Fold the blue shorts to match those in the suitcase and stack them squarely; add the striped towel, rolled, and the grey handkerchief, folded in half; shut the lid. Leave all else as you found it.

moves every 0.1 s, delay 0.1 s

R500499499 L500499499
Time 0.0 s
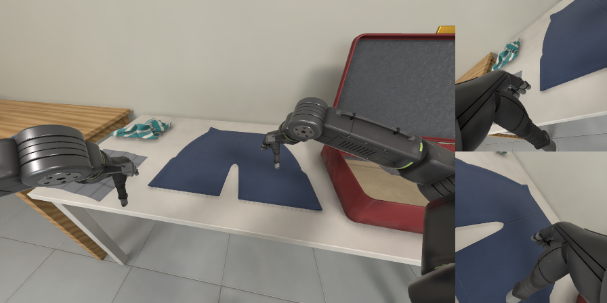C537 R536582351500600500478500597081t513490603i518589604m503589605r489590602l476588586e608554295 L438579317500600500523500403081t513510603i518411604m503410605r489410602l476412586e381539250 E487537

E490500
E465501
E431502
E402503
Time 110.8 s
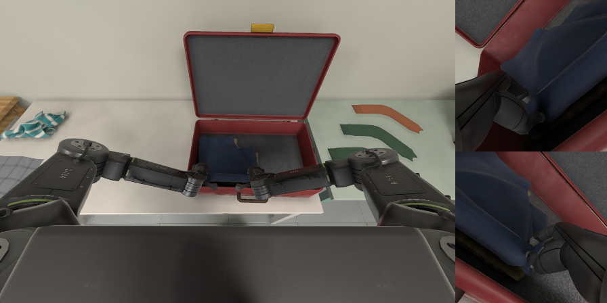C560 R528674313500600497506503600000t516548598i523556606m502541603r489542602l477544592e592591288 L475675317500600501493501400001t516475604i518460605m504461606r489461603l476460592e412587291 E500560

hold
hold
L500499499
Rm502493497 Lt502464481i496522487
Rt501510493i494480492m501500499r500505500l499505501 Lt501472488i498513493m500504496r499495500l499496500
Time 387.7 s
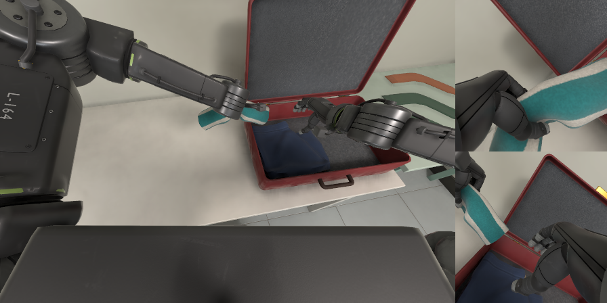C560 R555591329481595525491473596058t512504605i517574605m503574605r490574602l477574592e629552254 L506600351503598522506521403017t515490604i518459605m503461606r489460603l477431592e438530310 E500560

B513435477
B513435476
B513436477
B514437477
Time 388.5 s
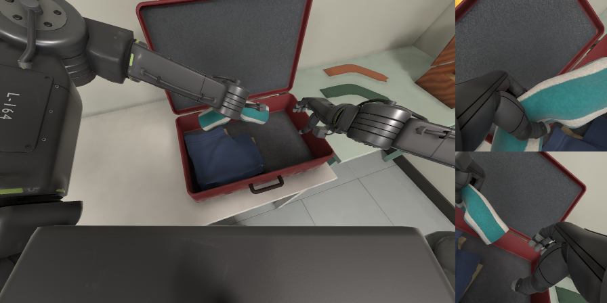C560 R554591328481595525491473596058t512504605i517574605m503574605r490574602l477574592e628552253 L505601351503598522506521402017t516490604i518459605m503461606r489460603l477431592e437530309 E500560

B511450482
B510453483
B509457485
B508462486
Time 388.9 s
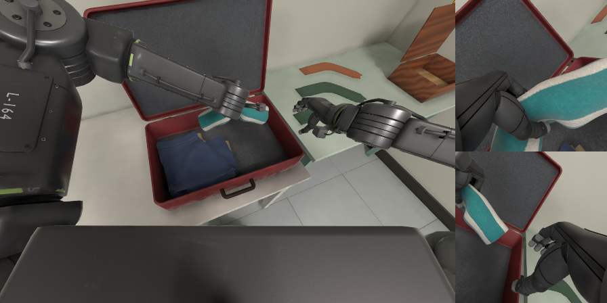C560 R554591328481595525491473596058t512504605i517574605m503574605r490574602l477574592e628552254 L505600351503598522506521403017t516490604i518459605m503461606r489460603l477431592e437530310 E500560

B508467488
B507471490
B505476492
B504482493
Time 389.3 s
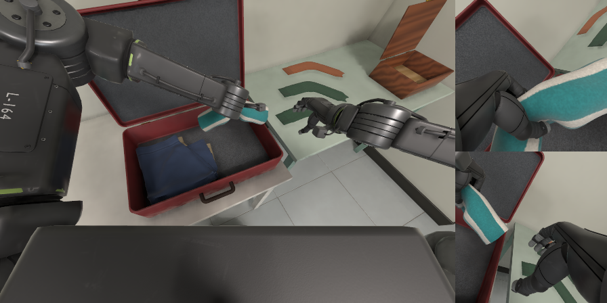C560 R554591328481595525491473596058t512504605i517574605m503574605r490574602l477574592e628552254 L505600351503598522506522403017t516490604i518459605m503461606r489460603l477431592e437530310 E500560

B503487495
B502492497
hold
hold
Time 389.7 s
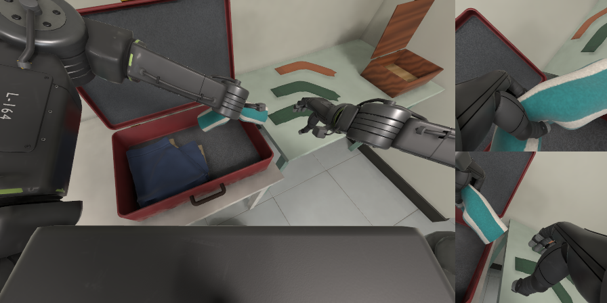C560 R554591328481595525491473596058t512504605i517574605m503574605r490574602l477574592e628552254 L505600351503598522506522403017t516490604i518459605m503461606r489460603l477431592e436530310 E500560

hold
hold
hold
hold
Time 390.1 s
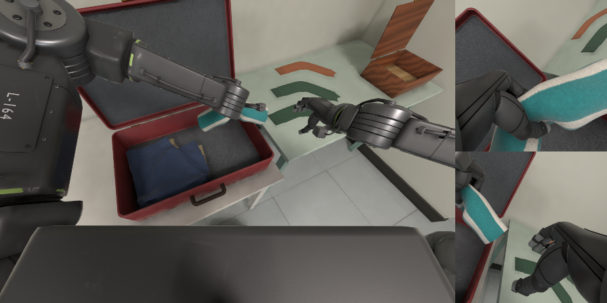C560 R555591329481595525491473596058t512504605i517574605m503574605r490574602l477574592e629552254 L506600351503598522506521403017t516490604i518459605m503461606r489460603l477431592e438530310 E500560

hold
hold
L498500499500503500500
L498501499500507500500
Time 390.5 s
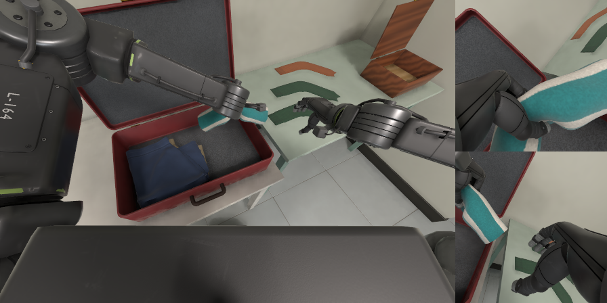C560 R555591329481595525491473596058t512504605i517574605m503574605r490574602l477574592e629552254 L506600351503598522506521403017t516490604i518459605m503461606r489460603l477431592e437530310 E500560

L498504499500512500500
L497505499500515500500
L497506499500517500500
L497507499500519500500
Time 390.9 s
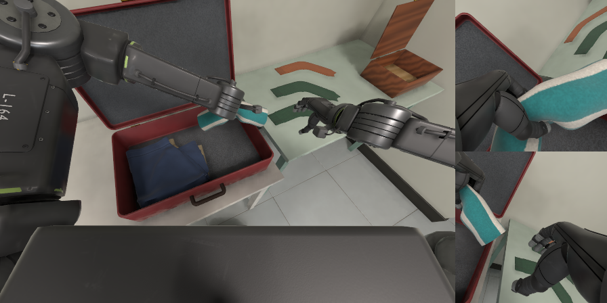C560 R554591329481595525491473596058t512504605i517574605m503574605r490574602l477574592e629552254 L505601351505598521496521402017t517490604i518459605m503462606r489461603l477431592e434530310 E500560

L497508500500519500500e485503497
L497508500500519500500e486503497
L497508500500519500500t496486499e487503497
L497508500500519500500e487504497
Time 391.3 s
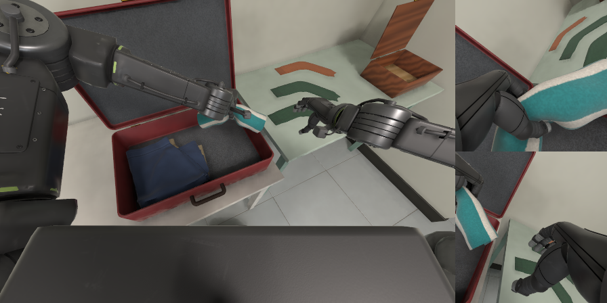C560 R555591329481595525491473596058t512504605i517574605m503574605r490574602l477574592e629552254 L505604351508598520476521405016t517490604i518460605m503462606r489461602l477431592e429531309 E500560

L497509500500519500500e487504497
L497509500500519500500
L498509500500519500500
L498510500500519500500
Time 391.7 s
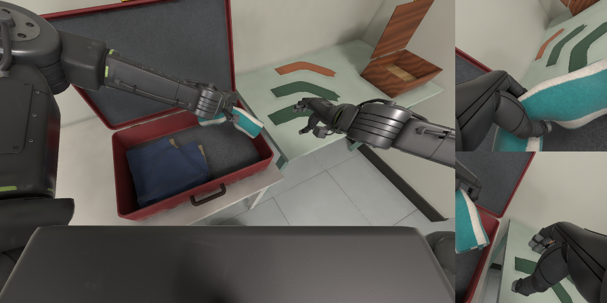C560 R555591329481595525491473596058t512504605i517574605m503574605r490574602l477574592e629552254 L505607352512598517457521412016t518489605i518459605m503462606r489461602l477431592e425532308 E500560

L498510500500519499500
L498510500501519499500
L498511500501519499500
L498511500501519499500
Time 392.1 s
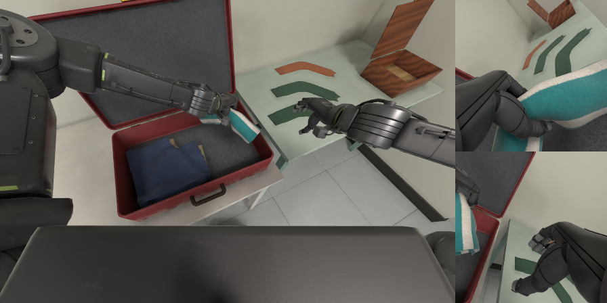C560 R555591329481595525491473596058t512504605i517574605m503574605r490574602l477574592e629552254 L505611352515598515440521423016t518489605i518460605m503462606r489461602l477431592e422534307 E500560

L498511500501519498500
L498512500501519498500
L498513500501518499500
L498515500501518499500
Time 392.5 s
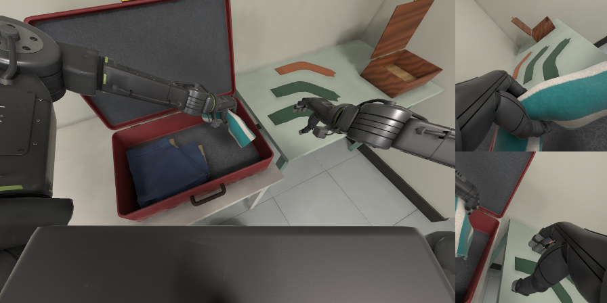C560 R555591329481595525491473596058t512504605i517574605m503574605r490574602l477574592e629552254 L505615352520597512426523437016t518489605i518460605m503462606r489461602l477431592e421536307 E500560

L498516500501517499500
L498518499500515499500i499507497
L498522499500512499500
L499525499499509499500
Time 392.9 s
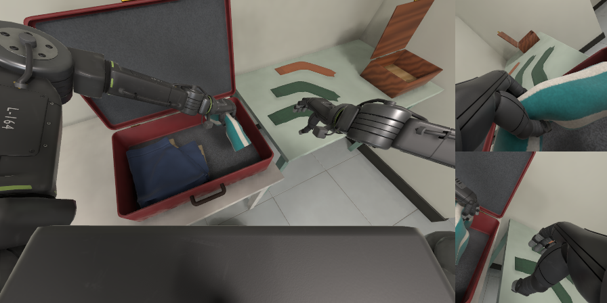C560 R555591329481595525491473596058t512504605i517574605m503574605r490574602l477574592e629552254 L504620353522597509415524452015t518489605i518460605m503462605r489461602l477431592e423539308 E500560

L498527500499507499500t495486498
L499526499499505500500
L499522499500504500500
L499516499500503500500
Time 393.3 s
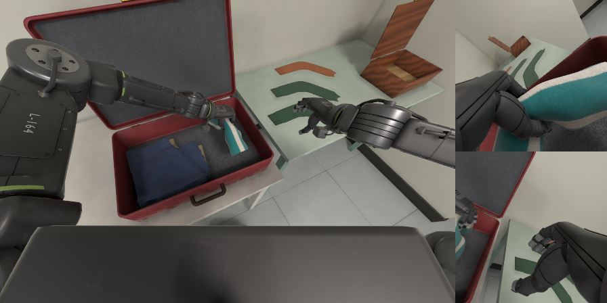C560 R555591329481595525491473596058t512504605i517574605m503574605r490574602l477574592e629552254 L504629353524597505412524459015t518489605i518460605m503462605r489461602l477431592e425545309 E500560

L499510499
hold
hold
hold
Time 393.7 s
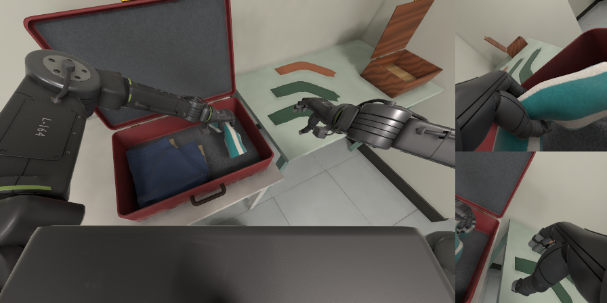C560 R555591329481595525491473596058t512504605i517574605m503574605r490574602l477574592e629552254 L504633353524597505411524461015t518489604i518461605m503463605r489461602l477431592e426549310 E500560

L499499499
hold
hold
hold
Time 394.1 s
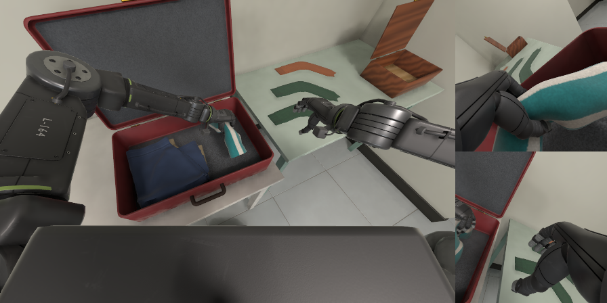C560 R555591329481595525491473596058t512504605i517574605m503574605r490574602l477574592e629552254 L504633353524597505411524461015t518489604i518461605m503463605r489461602l477431592e426549310 E500560

hold
L499502499
L499506499
L499510499500501499500
L499513500
L500515500501501499500
